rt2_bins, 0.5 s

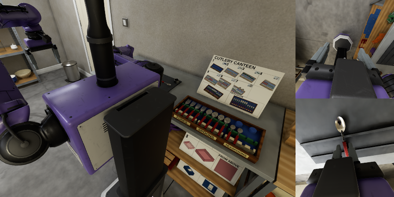R 538 -517 906, -1 0 -100, -100 -2 1, 25. L 523 39 1182, 0 0 -100, 0 -100 0, 94. Base. Camera -304 209 1486, 52 -60 -60, -74 -67 3

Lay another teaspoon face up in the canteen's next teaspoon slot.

0 128 128 116 128 128 128 188 128 128 128 128 128 128 0 128 128 128
